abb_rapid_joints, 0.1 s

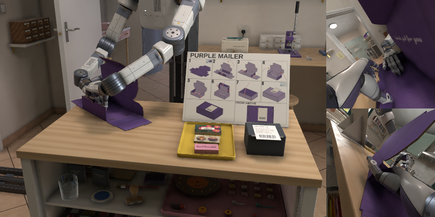R joints 25 15 -44 62 105 -49 -93, 503 33 -12, 7 53 -85, 14 84 53, 9, tips 96 73 66, 21 94 124, 3 101 127, -12 92 122, -39 126 82. L joints 54 23 -67 34 132 -79 -104, 582 128 66, -12 -47 -88, 3 88 -47, 61, tips 17 5 124, 15 -98 125, 6 -43 74, -10 -41 66, -22 -39 60. Torso joints 798. Base. Camera 1350 1331 541, -65 -68 -34, -72 70 -1
T_ROB_R: MoveAbsJ [25.1,15.1,-44.3,62.4,105.0,-48.8,-92.6], vmax, fine, tool0;
T_ROB_R: g_MoveTo 9.0;
T_ROB_R: Set_thumb [95.8,73.5,66.5];
T_ROB_R: Set_index [20.8,94.4,124.2];
T_ROB_R: Set_middle [3.5,100.5,127.3];
T_ROB_R: Set_ring [-11.9,92.2,121.7];
T_ROB_R: Set_little [-38.5,126.0,81.6];
T_ROB_L: MoveAbsJ [54.0,22.8,-66.6,33.9,132.4,-79.0,-104.1], vmax, fine, tool0;
T_ROB_L: g_MoveTo 60.6;
T_ROB_L: Set_thumb [17.4,4.6,124.4];
T_ROB_L: Set_index [14.7,-98.5,125.1];
T_ROB_L: Set_middle [6.3,-43.4,74.2];
T_ROB_L: Set_ring [-10.1,-40.7,65.5];
T_ROB_L: Set_little [-21.7,-39.4,59.7];
Set_torso [797.8];
Set_base [0.0,0.0,0.0];

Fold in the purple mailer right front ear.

T_ROB_R: MoveAbsJ [25.7,14.4,-44.7,60.3,104.8,-49.1,-91.7], vmax, fine, tool0;
T_ROB_R: g_MoveTo 0.5;
T_ROB_R: Set_thumb [92.0,77.8,67.1];
T_ROB_R: Set_index [21.0,91.8,124.5];
T_ROB_R: Set_middle [3.9,97.6,127.9];
T_ROB_R: Set_ring [-11.9,90.5,121.9];
T_ROB_R: Set_little [-38.7,125.8,82.2];
T_ROB_L: MoveAbsJ [54.7,21.2,-66.5,30.7,132.3,-80.0,-105.2], vmax, fine, tool0;
T_ROB_L: g_MoveTo 59.0;
T_ROB_L: Set_thumb [15.4,3.6,125.0];
T_ROB_L: Set_index [14.7,-98.0,125.2];
T_ROB_L: Set_middle [6.4,-43.5,73.7];
T_ROB_L: Set_ring [-10.2,-40.7,64.9];
T_ROB_L: Set_little [-21.1,-39.5,58.9];
Set_base [0.0,0.1,0.0];
